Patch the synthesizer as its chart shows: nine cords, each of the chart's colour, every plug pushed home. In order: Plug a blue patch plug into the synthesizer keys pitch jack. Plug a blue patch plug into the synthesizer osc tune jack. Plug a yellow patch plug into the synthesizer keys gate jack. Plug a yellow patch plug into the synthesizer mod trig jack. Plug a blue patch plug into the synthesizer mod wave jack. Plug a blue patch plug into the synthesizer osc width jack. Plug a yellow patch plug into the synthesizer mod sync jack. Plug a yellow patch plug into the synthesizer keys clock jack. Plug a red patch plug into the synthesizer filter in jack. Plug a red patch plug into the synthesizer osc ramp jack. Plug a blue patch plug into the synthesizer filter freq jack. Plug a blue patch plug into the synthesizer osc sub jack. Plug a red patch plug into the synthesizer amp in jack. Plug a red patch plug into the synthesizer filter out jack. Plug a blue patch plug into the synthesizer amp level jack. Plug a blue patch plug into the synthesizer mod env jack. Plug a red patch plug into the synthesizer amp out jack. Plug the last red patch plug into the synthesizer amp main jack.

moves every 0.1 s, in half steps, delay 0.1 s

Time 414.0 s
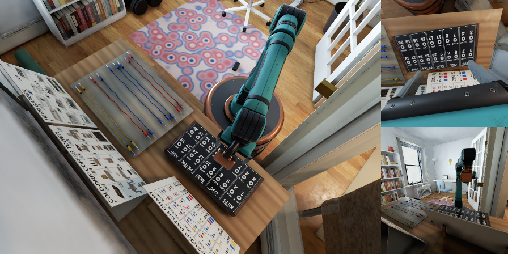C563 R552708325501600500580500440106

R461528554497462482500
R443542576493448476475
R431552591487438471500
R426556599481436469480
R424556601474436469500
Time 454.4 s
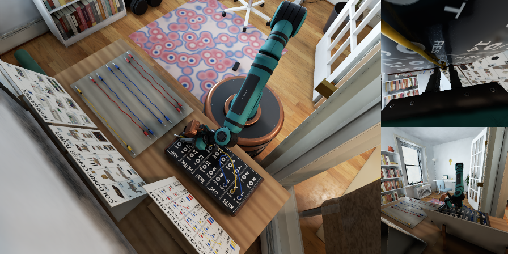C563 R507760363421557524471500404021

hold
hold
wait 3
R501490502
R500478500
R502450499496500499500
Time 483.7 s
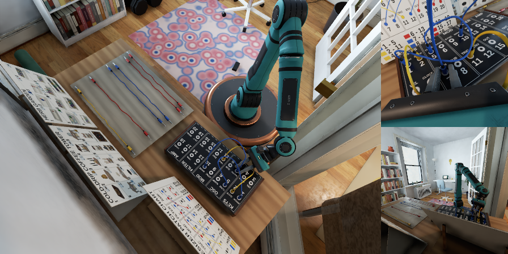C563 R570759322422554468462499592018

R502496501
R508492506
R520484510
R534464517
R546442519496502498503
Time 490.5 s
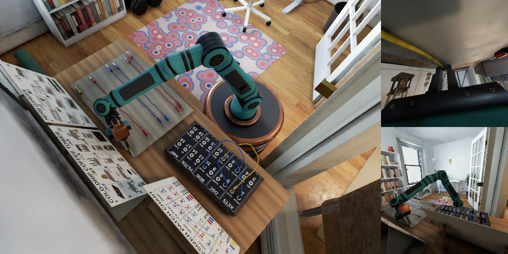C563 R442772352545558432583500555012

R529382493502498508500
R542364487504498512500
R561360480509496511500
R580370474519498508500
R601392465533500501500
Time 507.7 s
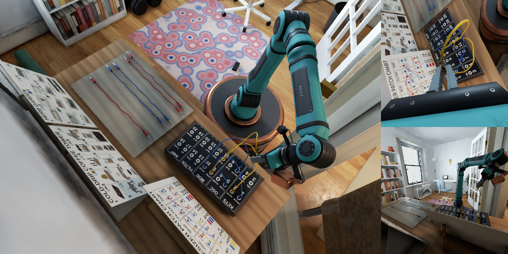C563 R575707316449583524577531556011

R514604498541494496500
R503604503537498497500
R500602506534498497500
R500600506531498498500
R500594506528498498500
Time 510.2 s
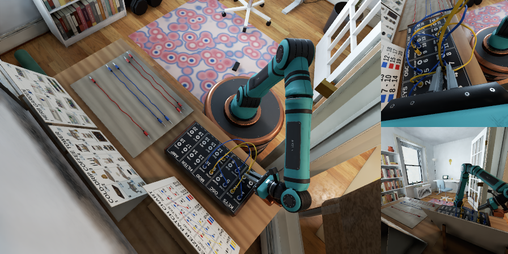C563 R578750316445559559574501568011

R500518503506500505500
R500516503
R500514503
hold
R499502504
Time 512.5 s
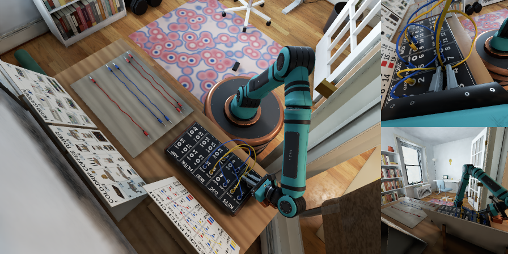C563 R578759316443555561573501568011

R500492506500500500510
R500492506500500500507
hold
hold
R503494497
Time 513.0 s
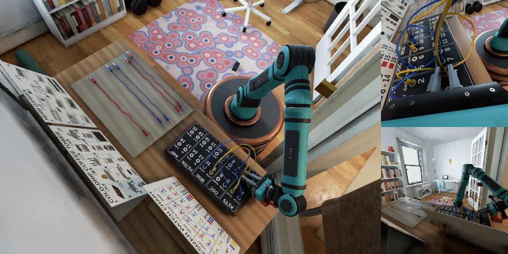C563 R578758317443555561573501568018

R508488491
R519474479499500499500
R530454468497500497500
R533420468490500493500
R525386476480500487500
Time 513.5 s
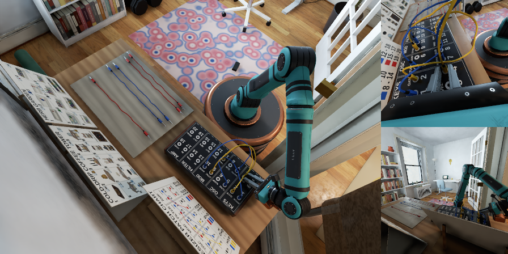C563 R582753312444556560573501568018

R512358490470498483503
R506346497467496480500
R499346501467496477500
R487350505467496474500
R458370521471496467500
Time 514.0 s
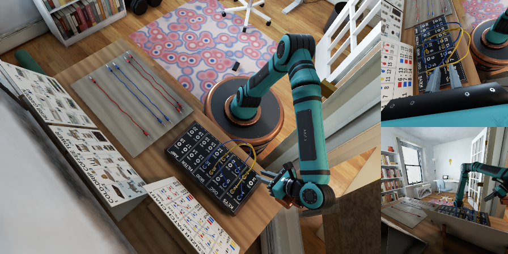C563 R584722309453576544573505569021

R422406542478498460500
R391448559485500452500
R374484568489502451500
R370504569489502454500
R370514572486504456500
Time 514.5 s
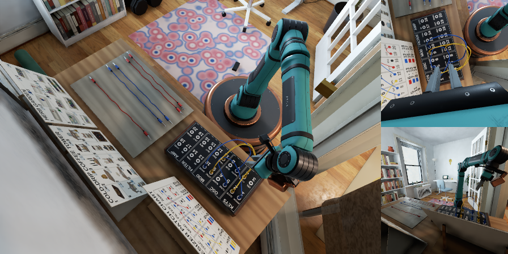C563 R564707319482593531572491569021

R371518573485504458500
R370522572481506459500
R370528571477506461500
R372532571474506463500
R375538570473506465500
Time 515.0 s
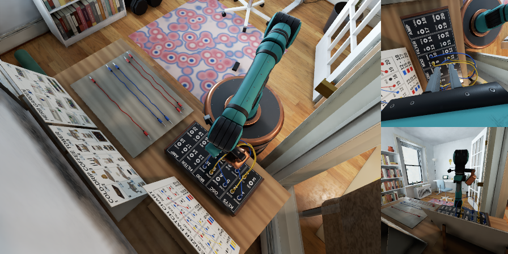C563 R538711333512597520569478569021

R375544568470506467500
R375550567468508470500
R376552567465508472500
R378556567465510475500
R381560566462510478500
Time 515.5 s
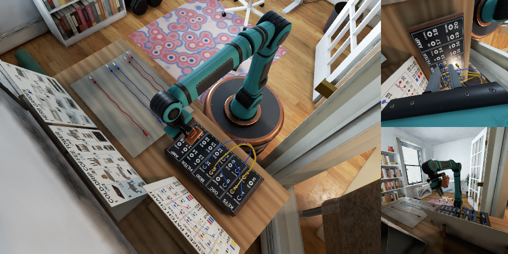C563 R506723350540591492567477571021

R382564565461510479500
R382564565459510483500
R385566562459512486500
R391570557459514489500
R402574552462512490500
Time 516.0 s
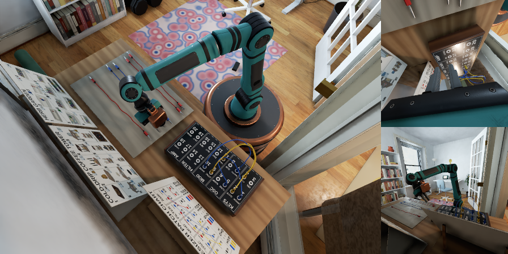C563 R479738364551577461570489570021

R417580544467512490500
R436584535473510491500
R454586526478510491500
R468576517484506491500
R479556511490504494500
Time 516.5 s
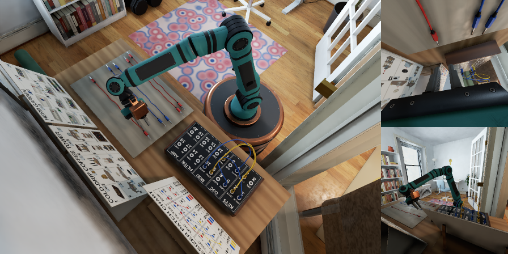C563 R463757372552561441575499566021

R489534506493502496500
R497512503
hold
hold
hold
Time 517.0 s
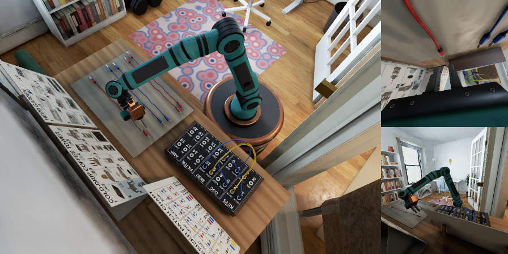C563 R460763374553557437576500565021

hold
R503498500
R504498498
hold
R504496498
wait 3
R503514500502498501500
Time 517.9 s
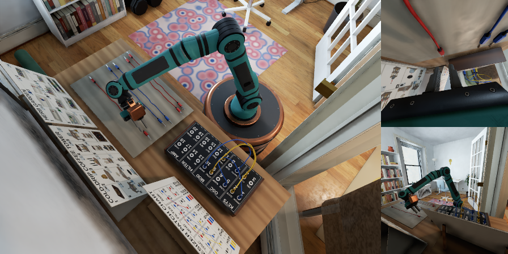C563 R461763373553557437576500565021

R503530500
R503546500502496501500
R503548500502496501500
R503540500
R503528500
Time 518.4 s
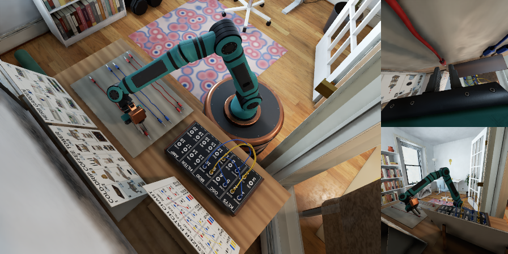C563 R461772373554558439575500567021

R503514500
hold
hold
R501500501501500501479
hold
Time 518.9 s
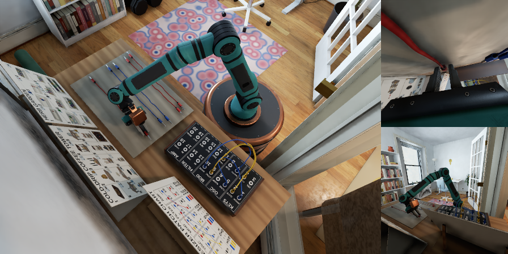C563 R461774373554558439575500567013

hold
R503500500500500500500
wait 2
R503490500
R503476500
R505444497500500503500
R511412494502500507500
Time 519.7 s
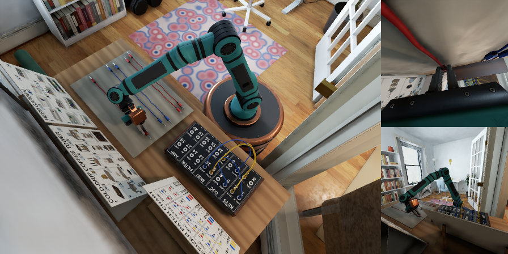C563 R461770373554559440575500567012

R521380489503500511500
R533362481506500514500
R548362465519502509500
R562376443533506502500
R576406420552512493500
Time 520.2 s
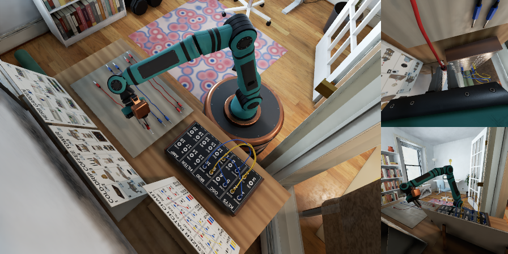C563 R468743367549569446575498566012

R588434404567520487500
R595458394578528487500
R599472392584534491500
R602478392584540500500
R605484397584546509500
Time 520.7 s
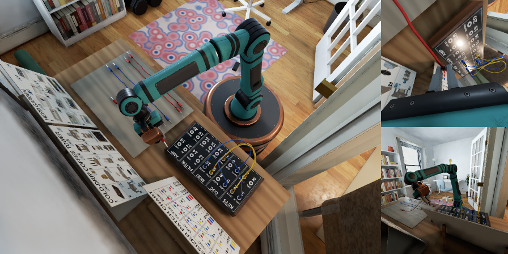C563 R489733344547587483585460534012

R614486408582550520500
R623488424581554529500
R631498460575554534500
R632510498567552536500
R608536519560546533500
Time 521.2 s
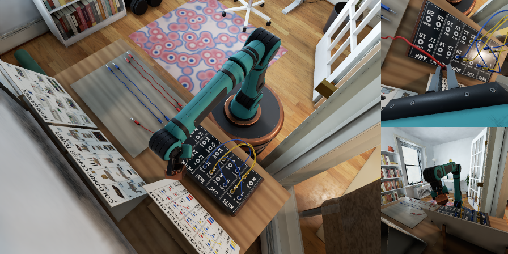C563 R516733330529593524594477475012

R573558524553538527500
R535572515536526519500
R514568507521514508500
R504550505508506503500
R501532502
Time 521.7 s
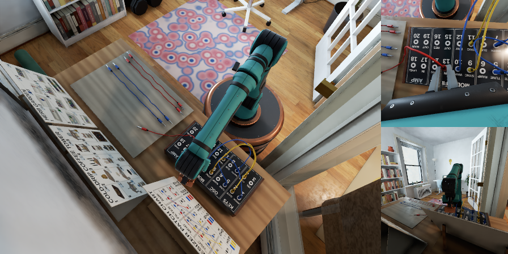C563 R526746333523587543589499454012

hold
R501504502
hold
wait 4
R499498503
hold
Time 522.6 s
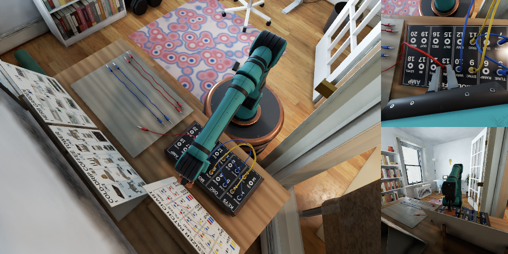C563 R526749333523587543589499454012

hold
hold
R500504504504500503500
R500508504
R502512504504500503500
R501510502
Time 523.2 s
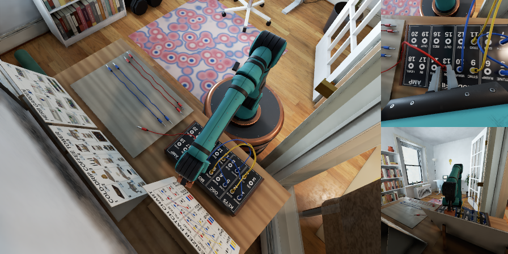C563 R525750333522587545589501454012

R501510502
R501514502
R501520502
R501528502
R501540502
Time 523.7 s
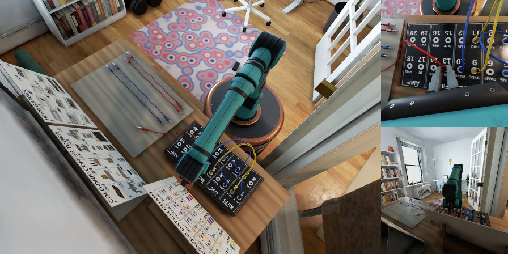C563 R526752334522586545589501454012

R501548502
R501550502
R500552500
R500546500
hold
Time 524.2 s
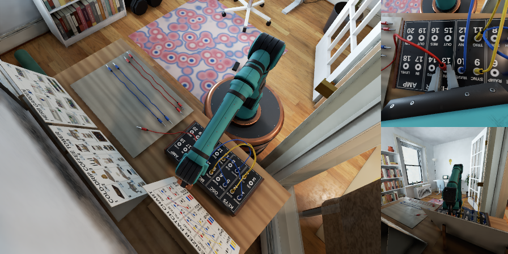C563 R526758333523586546589501454012

hold
R502510504
R501490502
R501482502
R501482502
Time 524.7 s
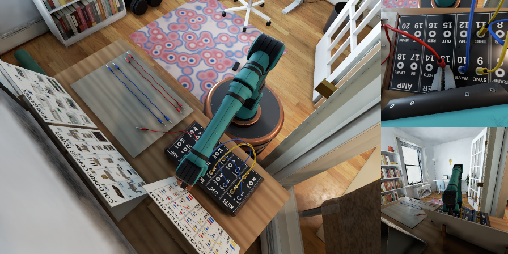C563 R525760333522586545589501454005

hold
hold
hold
R499488503495498498500
R497478506486494494500
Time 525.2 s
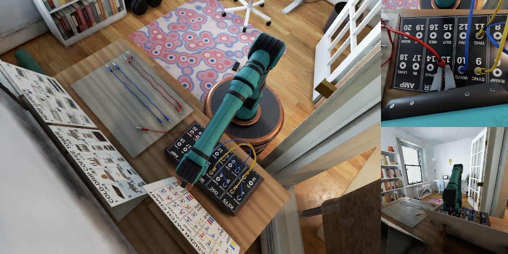C563 R525759334522587545589501454005

R495462512469486484500
R493454517453478477500
R495456522433466470500
R501466523421458466500
R506478525412452471500
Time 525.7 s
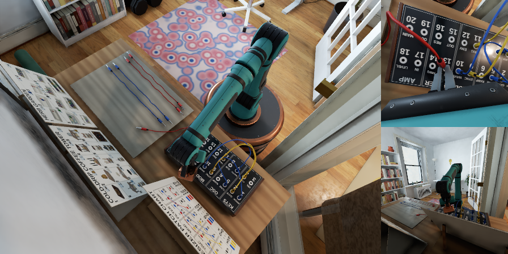C563 R524751337533593515593470479005

R508484525407454480500
R509490527405456492500
R511492528402460503500
R512502528402464516500
R514510525405470524500
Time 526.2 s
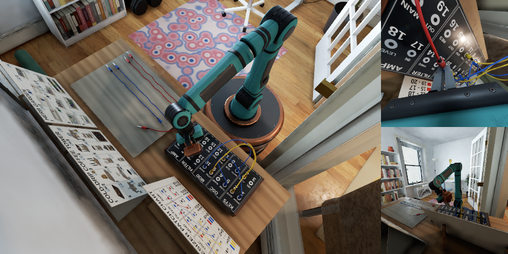C563 R526749343543582461589471536005

R516530513426478524500
R517548502450484520500
R512552495474490510500
R508540498
R504524500496498502500
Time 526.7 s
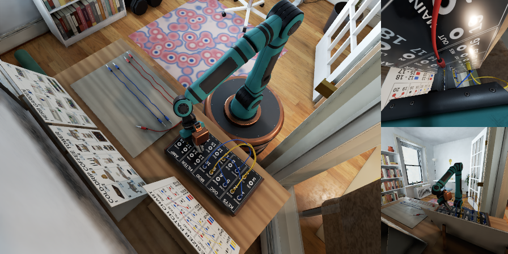C563 R529758343540567437585499553005

R503516502499500502517
hold
hold
hold
hold
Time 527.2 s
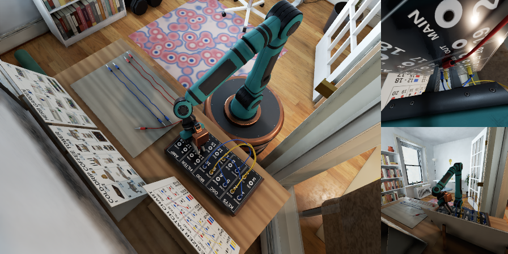C563 R529760344539567437585500553022

hold
R502488501499502502500
R502474501498508503500
R500456507492530505500
R500444516490554506500
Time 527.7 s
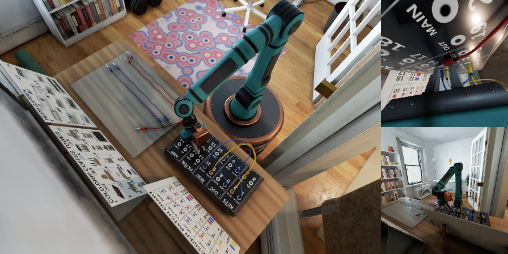C563 R529758344536567435587501550022

R498450529486580501500
R498464536484590496500
R499480535486580492500
R499488526489558493500
R498494516492532496500
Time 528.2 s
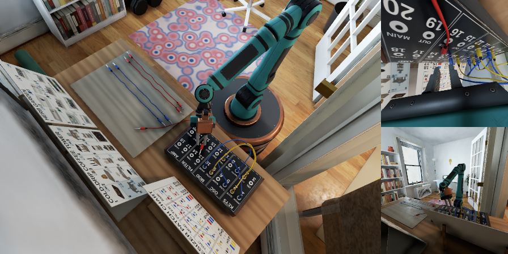C563 R528749350493559419600501492022

hold
R500498504
hold
hold
hold
R504508501500510500500
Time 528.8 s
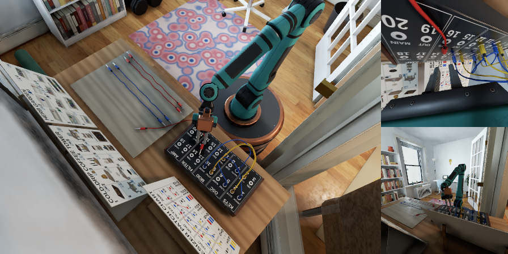C563 R528749351488557419599500486022

R508520501502518500500
R512532500502526500500
R514540499502526500500
R511540502500520500500
R507536504500512500500
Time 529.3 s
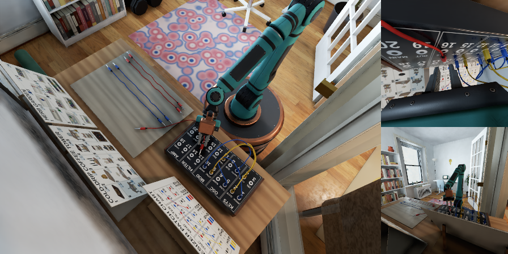C563 R530756350476558422595500470022

R503526503
R503518501
hold
hold
hold
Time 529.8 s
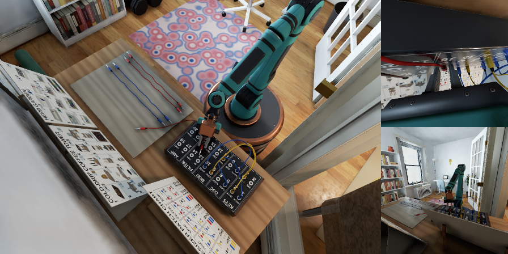C563 R531760351474558423595500468022

R500500500500500500478
hold
hold
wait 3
R501490502
R501478502
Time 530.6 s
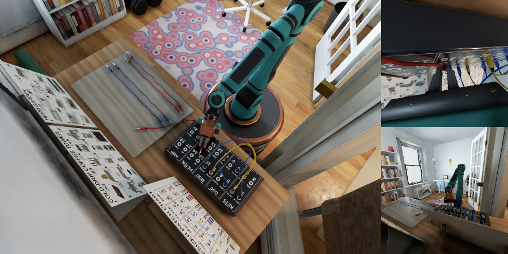C563 R531760351474558423595500468012

R500446500498500501500
R501418496495500498500
R498390488492498484500
R494382477491498467500
R490406470502498442500
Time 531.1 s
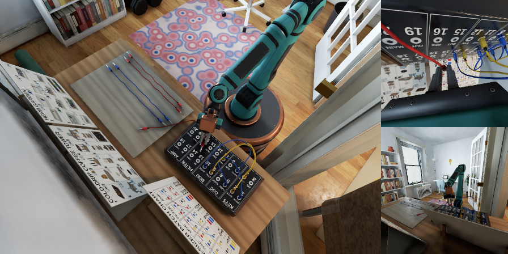C563 R530742349480557421594490469012

R489438466514500423500
R489470466532502413500
R490484467545504412500
R492494469558508419500
R492498470568512425500
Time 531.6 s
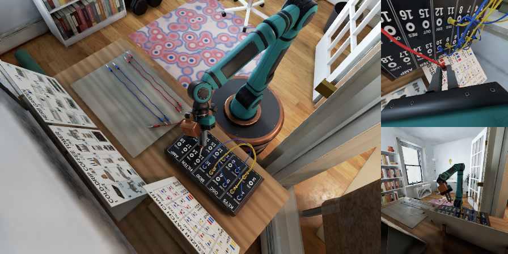C563 R528734341519576437572446457012

R492502472578516436500
R495504474585520446500
R495506476590522456500
R497510478592524467500
R496526484591522475500
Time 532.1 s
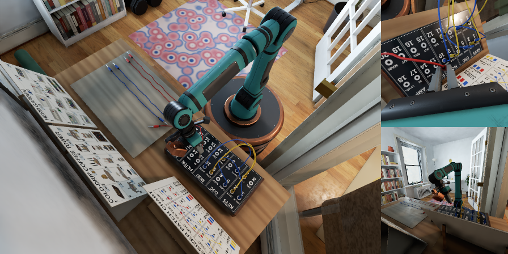C563 R526735335546587486541465416012

R498544490584520483500
R501558496561514488500
R503560499534506493500
R504548501
R502532501
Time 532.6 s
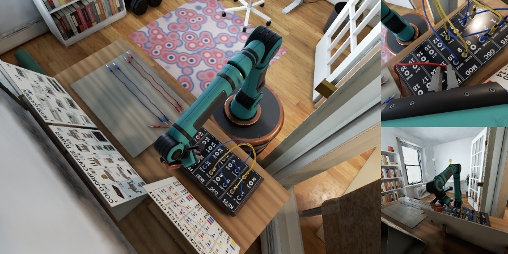C563 R525746334554582518530500405012

R502518501
hold
hold
hold
R502502501
R502508501
